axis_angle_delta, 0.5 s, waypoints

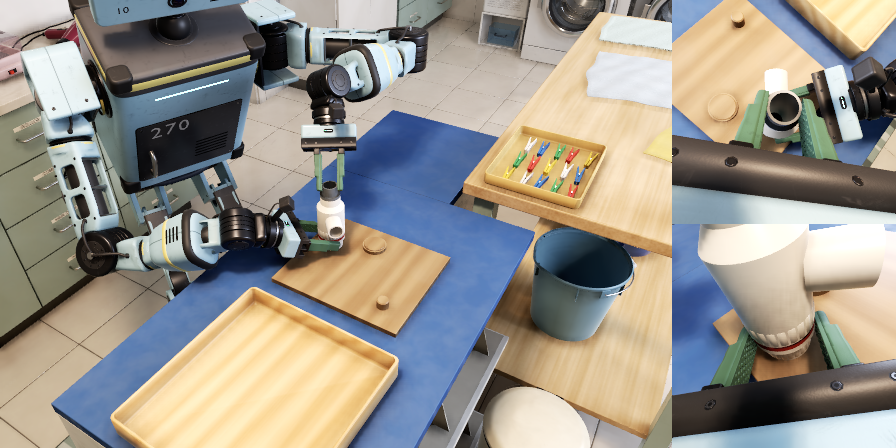R 503 129 36, 19 90 -39, 98 -21 1, 57. L 502 138 169, 55 -37 -75, -57 -82 -2, 31. Base. Camera 1325 -374 829, -66 42 -62, 55 83 -2

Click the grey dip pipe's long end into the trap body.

right position: 0.0 0.0 0.0; rotation: 0.30 0.87 0.40 0.2; gripper: 4.8
left position: 0.0 0.0 0.5; rotation: 0.67 0.73 0.17 1.1; gripper: 2.1
base: 0.0 0.0 0.0
